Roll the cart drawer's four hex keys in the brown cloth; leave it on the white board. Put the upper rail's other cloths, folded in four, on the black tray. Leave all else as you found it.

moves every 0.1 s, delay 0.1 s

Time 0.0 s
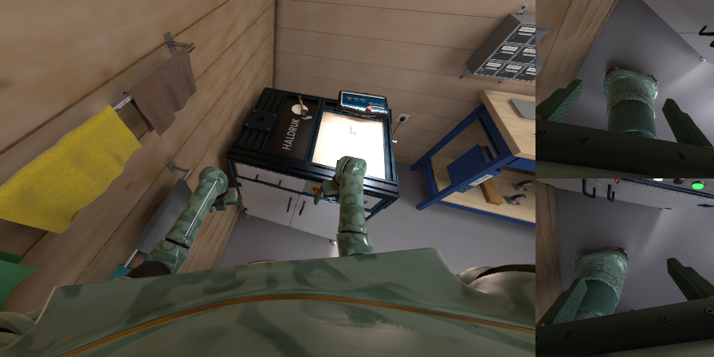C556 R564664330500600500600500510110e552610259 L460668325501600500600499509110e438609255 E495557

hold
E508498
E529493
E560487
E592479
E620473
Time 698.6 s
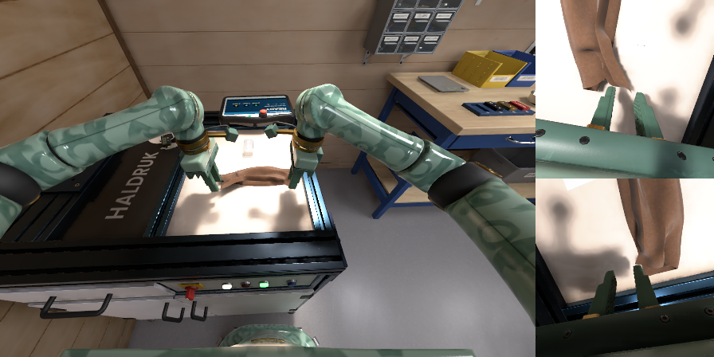C548 R518596331486599495503505600025e587560299 L466595330514599494496495400026e397550293 E500549

hold
hold
hold
R500499499 L500499499
R500497499 L500498499
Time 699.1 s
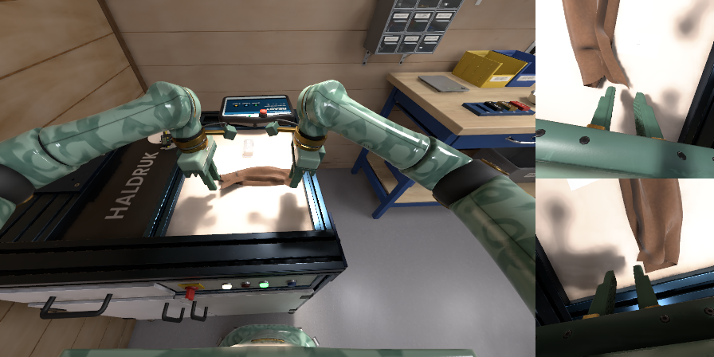C548 R519594331486599496503504600025e588559299 L465594329514599496496496400026e397549293 E500549

R500493500501500500500e501489499 L500494499501500500500e500492498
R500488500e503478498 L500488499e500483497
R500482499e503470497 L500482499e501477496
R500479498e502467497 L500479499e502475496
R500475499e501465497 L500475499e502472496
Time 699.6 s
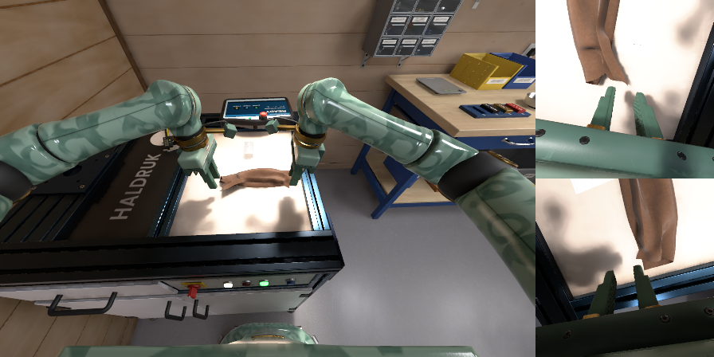C548 R519594333486599497503503600025e589555301 L465593331514599496496497400026e397547294 E500549

R500474500e500468497 L500474499e502473496
R501477500e499472496 L500477499e502476496
R500480499e499475495 L500480500e502477496
R500478499e499473496 L500478500e502476496
R500479499e499475496 L500479499e502478496
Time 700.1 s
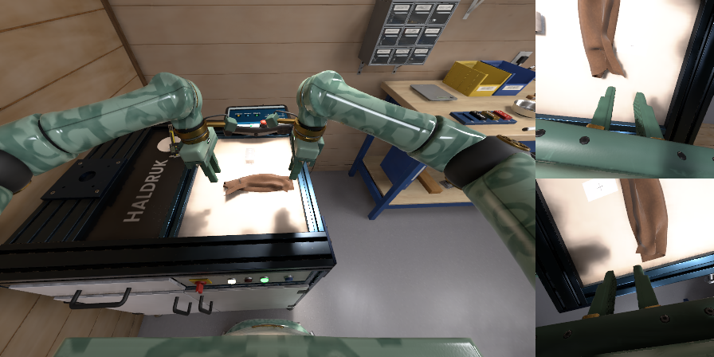C548 R519592337486599497503503600025e589550303 L465592335514599496496497400026e398544296 E500549

R500480500e499476496 L500480499e502478496
R500479500e498475496 L500479500e502478497
R500478500e498475496 L500478500e502477497
R500479499e498475496 L500479499e502477497
R500478499e499475497 L500478499e502476497
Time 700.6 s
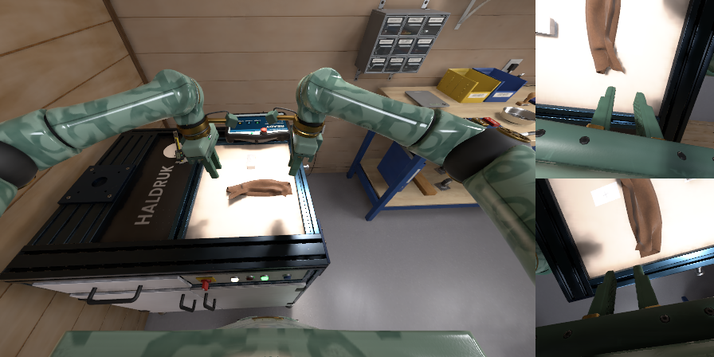C548 R519592340486599497503503600025e588546304 L465592338514599496496497400026e399542298 E500549

R500480500e499477497 L500479500e502479498
R500481500e499479497 L500481500e502481498
R500481500e499479497 L500482500e502480498
R500481499e499478497 L500481499e502480498
R500480499e499477497 L500479499e502479498
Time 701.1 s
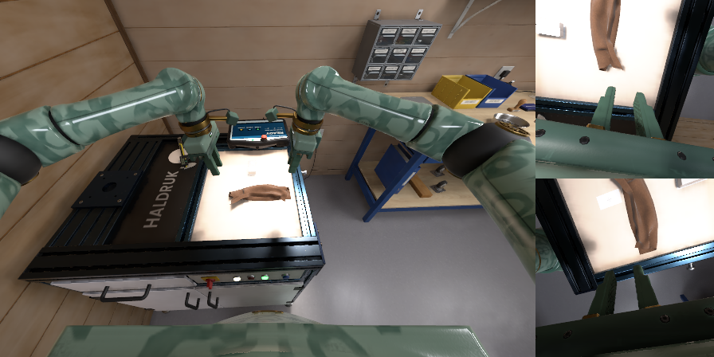C548 R519592343486599497503503600025e587545305 L465592341514599496496497400026e400543299 E500549

R500479500e498476498 L500479500e502478498
R500481500e499478498 L500482500e502479498
R500486500e499482498 L500487499e502483498
R501492500e499488498 L500492499e500489499
Re501494499 L500496500500500500500
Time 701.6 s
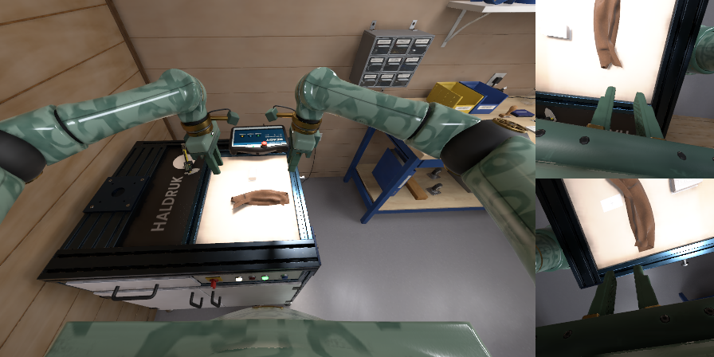C548 R519594346486599497503503600025e586545306 L465594344514599496496497400026e401543300 E500549

hold
hold
hold
hold
R503497500507500498500 L503497501508499501500
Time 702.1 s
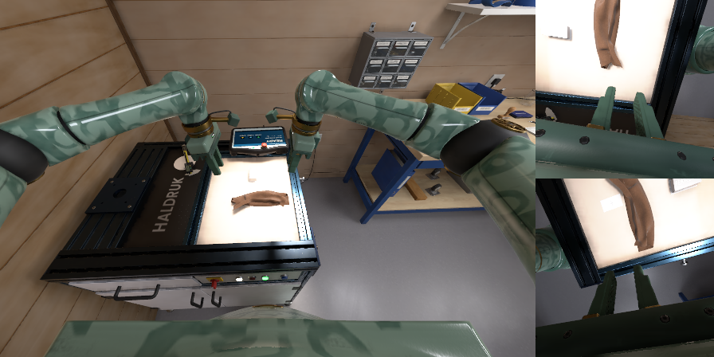C548 R519595346486599497503503600025e586545306 L465595344514599496496497400026e401543300 E500549

R506496501515500497503 L506496503515498502500
R508495500518500497500 L507495502517498503500
R508494500518501497500 L507494502518498503500
R507494501517501497500 L507494503518499502500
R507495501517500497500 L506495503518499502500
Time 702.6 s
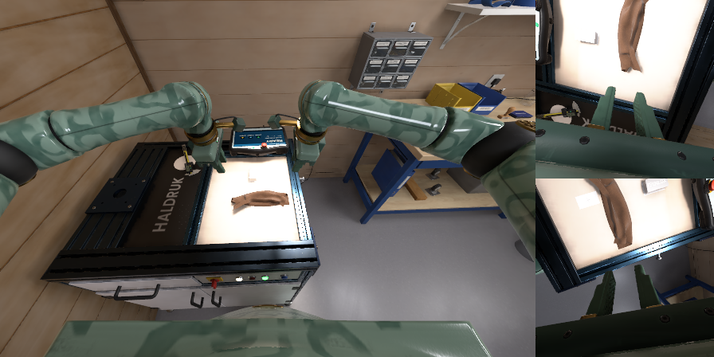C548 R522593347491596525503475597028e593544304 L468592346509597524499525403026e399543299 E500549

R507494501518500497500 L506494503518498503500
R507493500517501497500 L507493502518498503500
R508493500517501497500 L508493502518498503500
R508493500518501497500 L507494502517498502503
R508494500517501496500 L507493502517498502500
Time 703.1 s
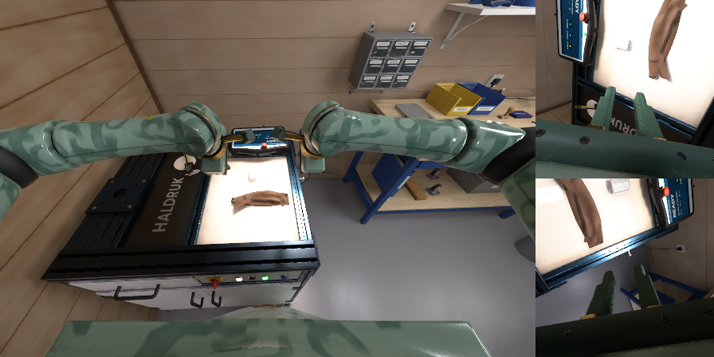C548 R526589347497583556502444583028e598545301 L472589347503583556500556417026e399544299 E500549

R506493501517500497500 L506493501518498503500
R503494501517500498500 L504493501518499502500
R501494500517500499500 L502494501517500500500
R500494500517500500500 L500495500517500500500
R500494500517500500500 L499494500517500500500
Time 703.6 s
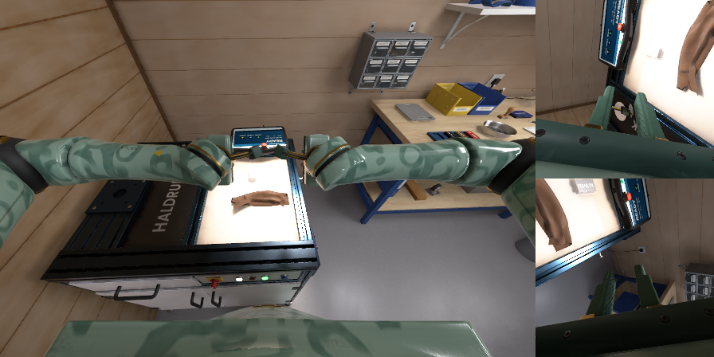C548 R528586348500563578500422563028e601548299 L474586348500563578500578437029e402548300 E500549

R500495500517500500500 L500494500517500500500
R499494500517500500500 L500494500517500500500
R499494499517500500500 L501494499517500500500
R500494499517500500500 L500493499517500500500
R500494499517500500500e497509499 L500493499517500501500
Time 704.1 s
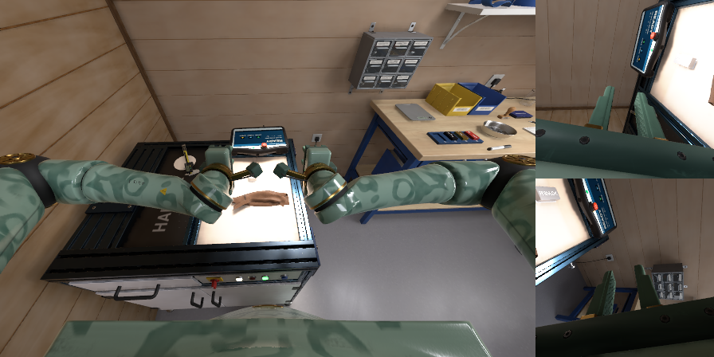C548 R528583348500532595500405532028e601556298 L474583348500531595500595469029e402555299 E500549

R500494499517500500503 L501494498517500501500e504509500
R500493499517500500500 L501494498517500500500e505509500
R500493498517500500500 L500494498517500500500e505510499
R500494496518500500500 L500494496518500500500e505511498
R499494494518500500500 L500494494518500500500e505512498
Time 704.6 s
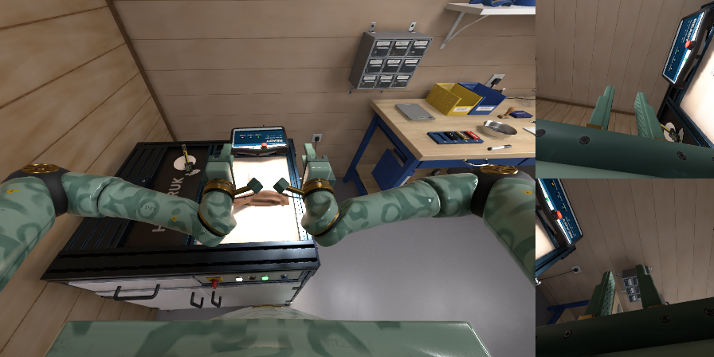C548 R528579347500499600500400499031e599561297 L475579347500499600500600501029e404561298 E500549

R500495493518501500500 L500495492518500500500e506512498
R500495493518501500500 L500494492518500500503
R500495492518500500500 L500494492518500500500
R500494492518500500500 L500495492518500500500
R500494492517500500500 L501495491518500500500
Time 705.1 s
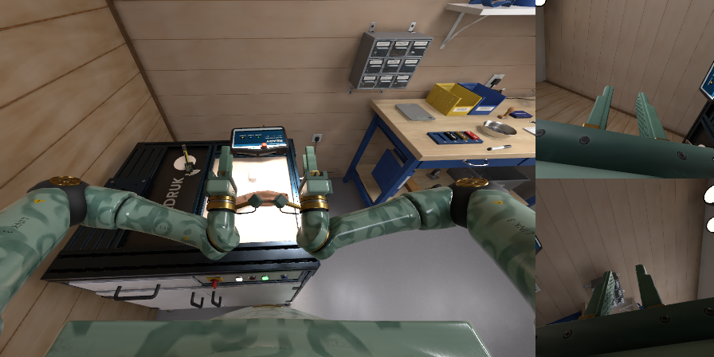C548 R528576343500465594500406465031e596568296 L475576343500465594500594535032e407568297 E500549

R500495491517500500503 L500495491518500500500
R500495491518500500500e492508500 L500495491517500500500
R500495491518500500500 L500495491517500500500
R500495491518500500500 L500495490518500500500
R500495491518500500500 L501495490518500500503
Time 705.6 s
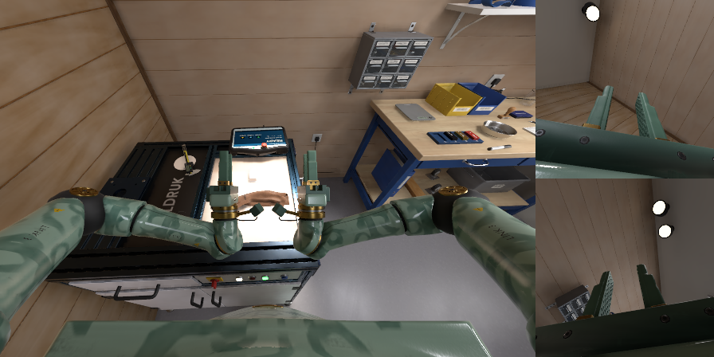C548 R528574338500436577500423436034e592573295 L475574339500436577501577564032e410574295 E500549

R500495490518500500500 L501496490518500500500
R500496490516500500500 L500497490516500500500
R500498494510500500500e497509495 L500498493510500500500
Le500504497
hold
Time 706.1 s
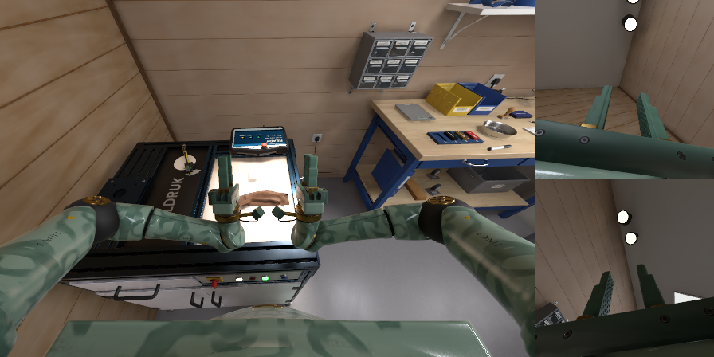C548 R528572334500418557500443418034e589579293 L475572334500418557501557582035e414579293 E500549

hold
B499500501
B493503509
B482507524
B470510540
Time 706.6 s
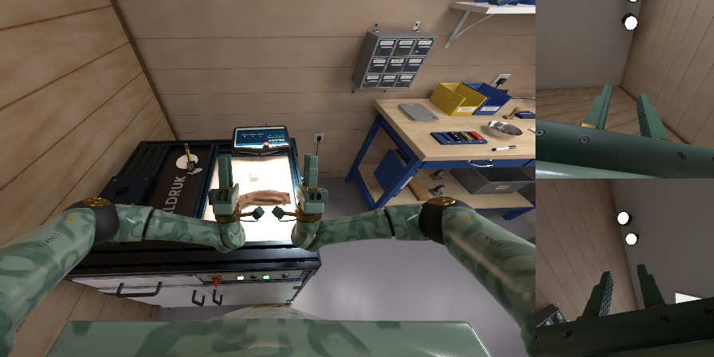C548 R528572334500418558500442418034e589579291 L475572334500418558501558582035e414579293 E500549

B460513553
B454515559
B453515560
B457514557
B465512547
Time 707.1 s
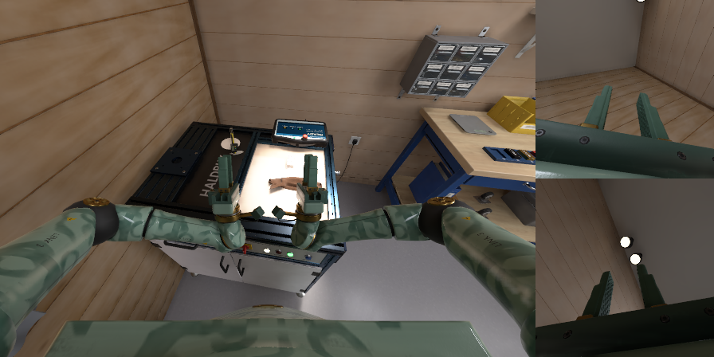C548 R528572334500418557499443418034e592579293 L475572334500418558501558582035e416579298 E500549

B475509533
B488505516
B497502507
B501501509
L500500501 B503503516
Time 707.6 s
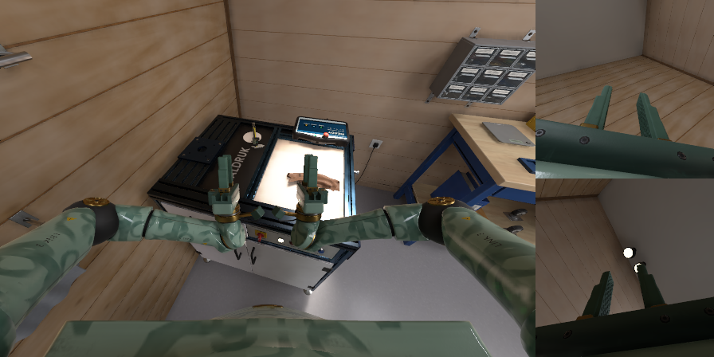C548 R528572334500418558499442418034e589579292 L475572334500418558501558582035e413579293 E500549

B504505524
B504506532
B505507539
B506509546
B507510552
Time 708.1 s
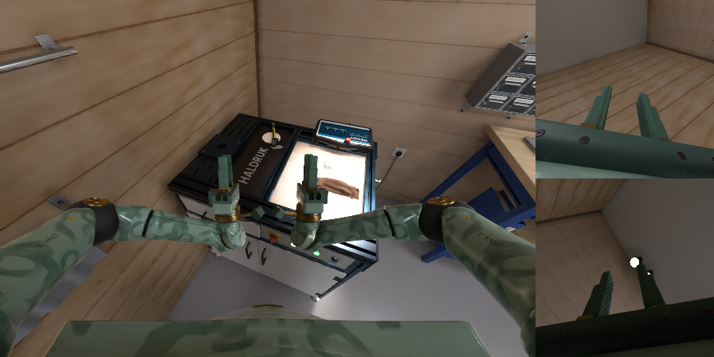C548 R528572334500418558499442418034e589579293 L475572334500418558501558582035e414579293 E500549

B507511558
B507513564
B508514569
B509514572
B509515575
